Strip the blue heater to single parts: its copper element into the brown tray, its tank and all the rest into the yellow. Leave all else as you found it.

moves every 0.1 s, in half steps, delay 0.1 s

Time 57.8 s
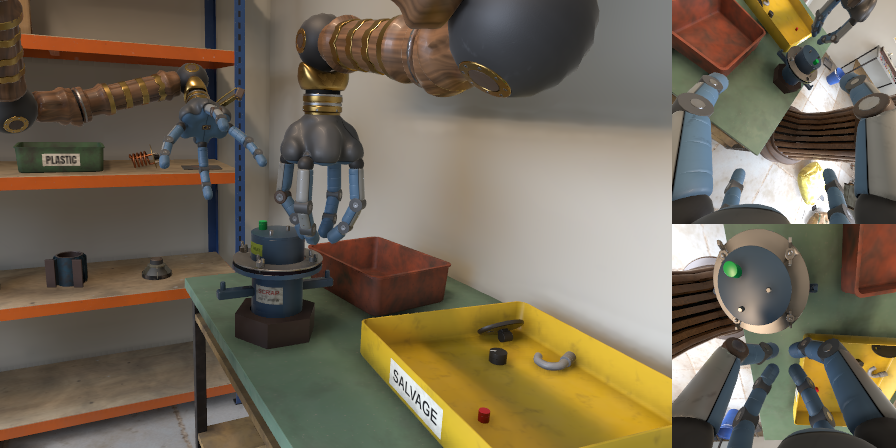C513 R493547457501600500594499466029t500476679i523500679m500524679r476500679e537484364 L434533548536564432530424443195t500610679i610500679m500390679r390500679e330507530

R419466564502496501500e488510607
R425468559e485506602
R433472553e482504593
R450478537e484500568
R469486522
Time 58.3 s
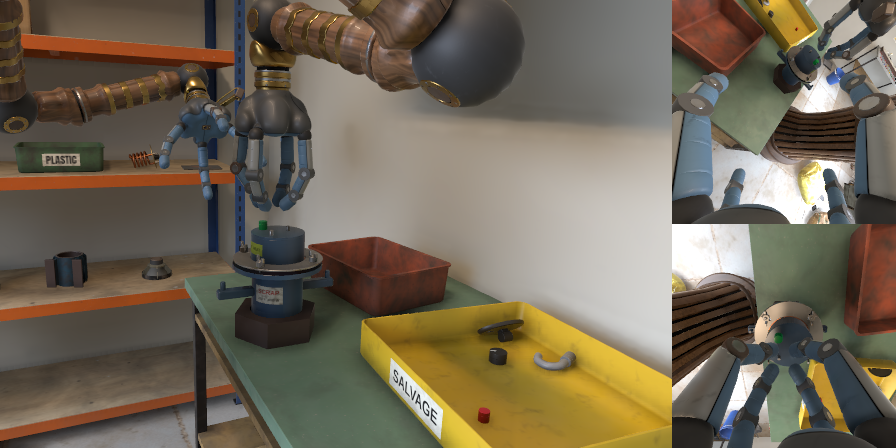C513 R474539473501600500594499467029t500476679i523500679m500524679r476500679e533486390 L434534548536564432530424443195t500610679i610500679m500390679r390500679e330507530

R485492508
hold
hold
R501500498
R500502500
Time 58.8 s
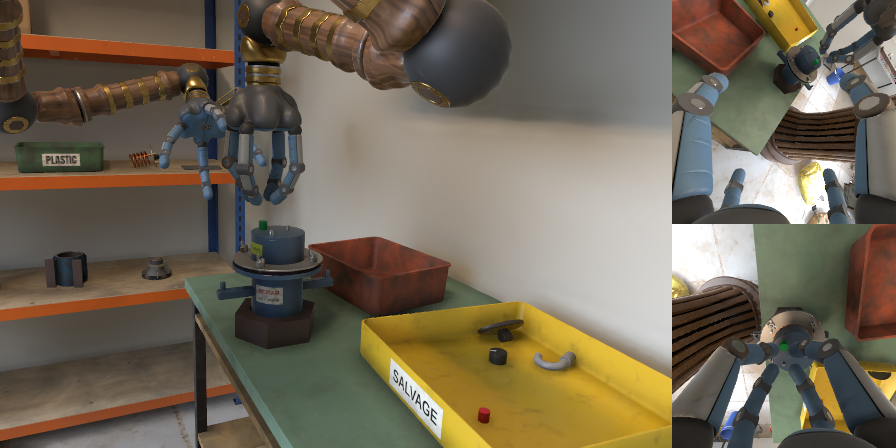C513 R472538475500600500595500467029t500476679i523500679m500524679r476500679e532486392 L434533548536564432530424443195t500610679i610500679m500390679r390500679e330508530

R501514498500496500500
R501528496
R501538496500496500500
R501542496e496510491
R501534496
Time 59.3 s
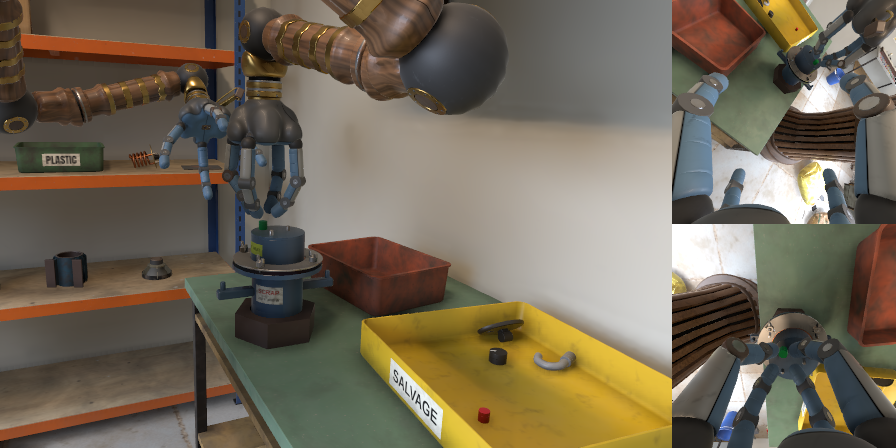C513 R472546475500600500595500470029t500476679i523500679m500524679r476500679e531488390 L434533548536564432530424443195t500610679i610500679m500390679r390500679e330508530

R501524496
R499512498
hold
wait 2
Rt500505500i495500500m500495500r505500500
hold
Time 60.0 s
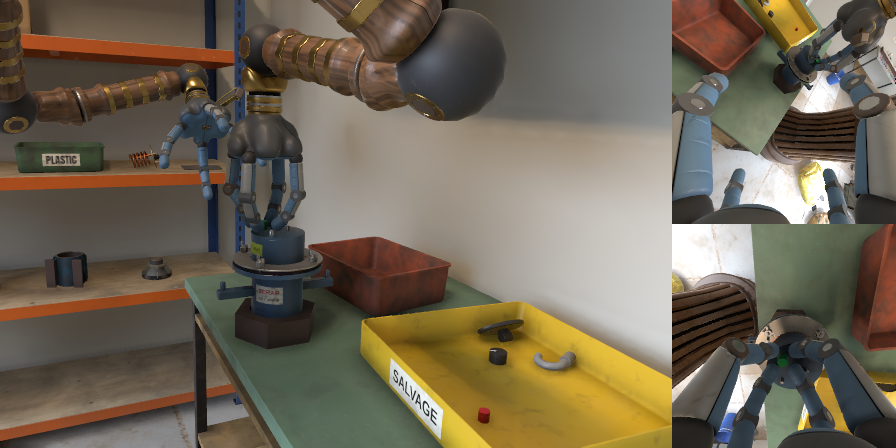C513 R472550475500600500595500470029t500476679i523500679m500524679r476500679e531489389 L434533548536564432530424443195t500610679i610500679m500390679r390500679e330508530

Rt500505500m500494500r505500500
Rt500505500i495500500m500494500r506500500
Rt500505500i495500500m500494500r506500500
Rt500505500i495500500m500494500r506500500
Rt500500499i494500499m500493499r500500499
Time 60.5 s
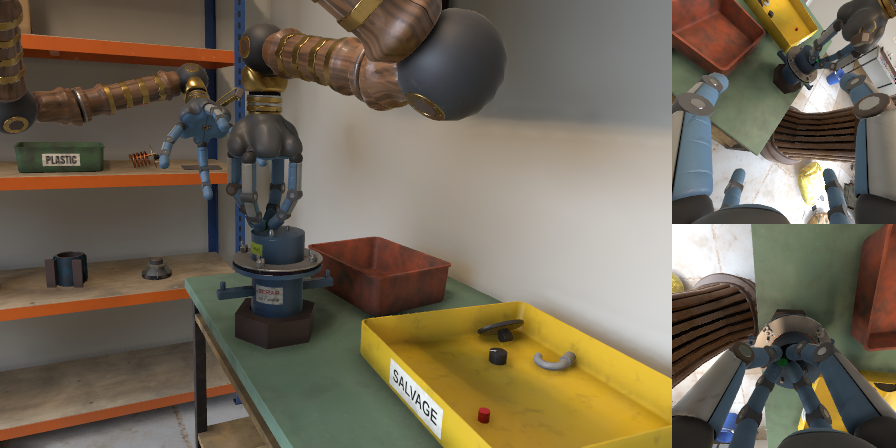C513 R472549475500600500595500470013t500484680i516500679m500516680r483500680e531489389 L434533548536564432530424443195t500610679i610500679m500390679r390500679e330508530

Ri494500500m500498499
Rt500506497i495500497m500493496r509500496
Rt500513494i488501492m501486491r518500491
Rt500518491i481501486m501478486r526500485
Ri480500486m500477485r526500484
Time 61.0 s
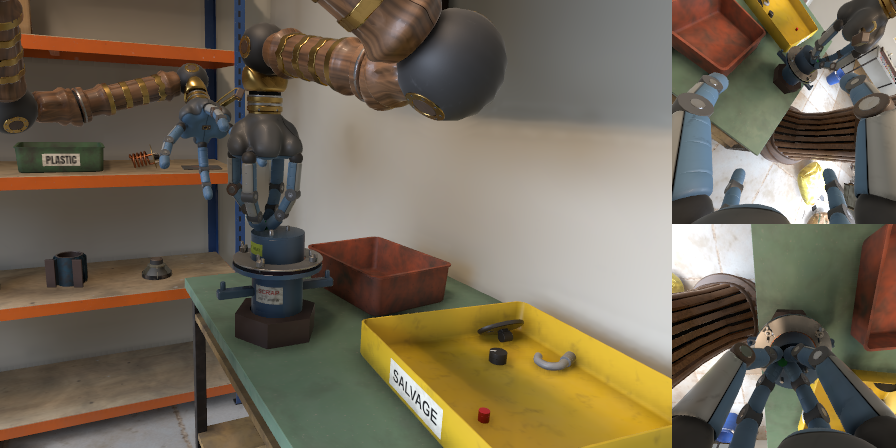C513 R472550475500600500595500470010t500485679i513500678m500514679r484501680e531489389 L434533548536564432530424443195t500610679i610500679m500390679r390500679e330508530

Rt500515492i482499489m500479487r523499487
R501498498t500511494i487499492m500483490r518499490
R501488496
R499472496502500501500
R509464490t500513492i484500490m499482489r521499488
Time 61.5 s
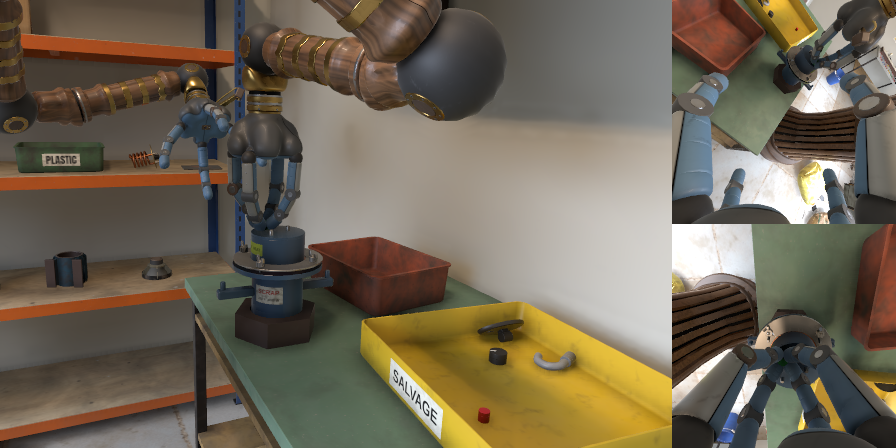C513 R473548475500600500595500470009t500485679i513500678m500513679r484501680e531489389 L434533548536564432530424443195t500610679i610500679m500390679r390500679e330508530

R528468481t500512494i486500492m499484491r518498490e518480480
R553482469e523480455
R579502456500502500500e524484426
R594518448t500512493m498484491e520486410
R596524449499502502500t500514492i484500491m498482489r521499488e515486411
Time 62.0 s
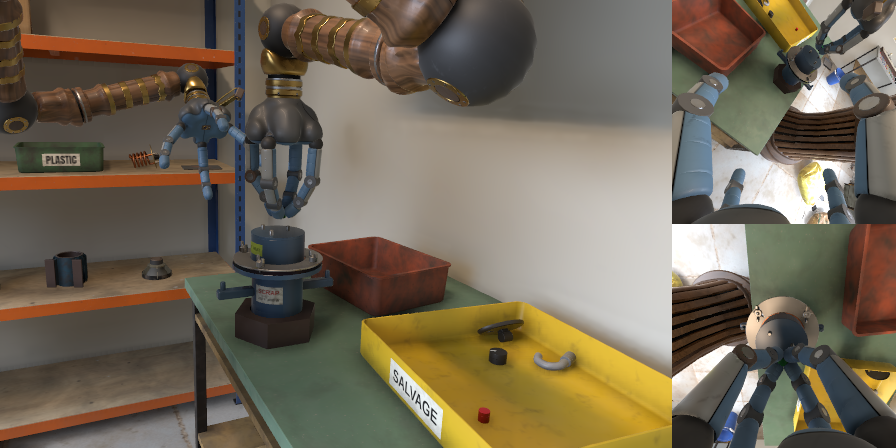C513 R486544468500600501595500469009t500485680i513500678m500513679r484501680e537484373 L434533548536564432530423443195t500610679i610500679m500390679r390500679e330507530

R594526448i483500490m498481488r522499487e512484416
R594528450t500515491i482500489m498480487r523498486e506486421
R594530450501502498500t500516490i480500487m498478486r525498484e501488423
R595532451t500514492i483500490m498481489r522498487e500486429
R596530449500502500500t500515491i483500489m498480488r523498486e497486437
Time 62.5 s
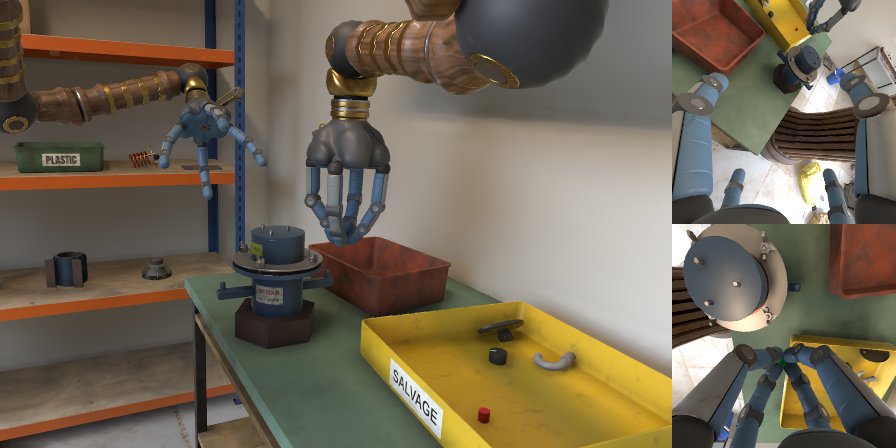C513 R512552454499600501595501468009t500485679i513500678m500513679r484500680e538481350 L434533548536564432530423443195t500610679i610500679m500390679r390500679e330507530

R596530449i482500489r524498486e496486443
R594532450500502500500t500516491m498479487r524498485e496488449
R594532450t500516490i481500488m498478486r525498484e494490455
R594532450501502498500e495490461
R594532450e495490467
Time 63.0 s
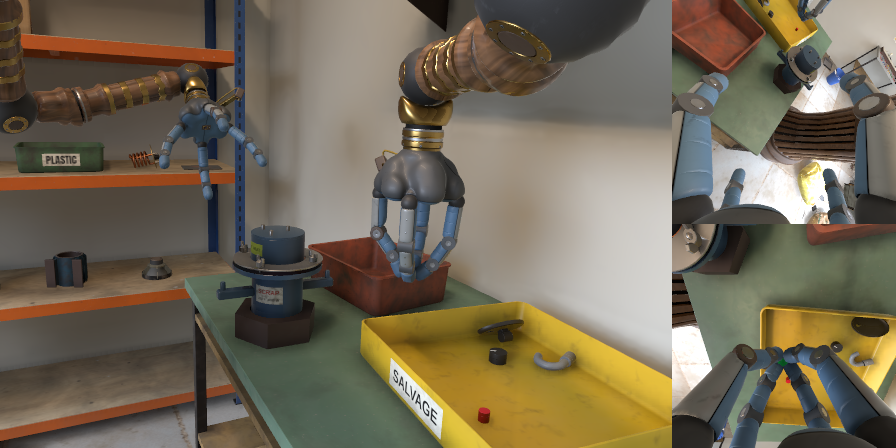C513 R539561441499600500594501467009t500485679i513500678m500513679r484500680e536477336 L434533548536564432530424443195t500610679i610500679m500390679r390500679e330507530

R594532450501502498500e495494474
R592534449e495496480
R591536451501502498500e496498486
R591540453e498500493
R589544453501502498500e498506501
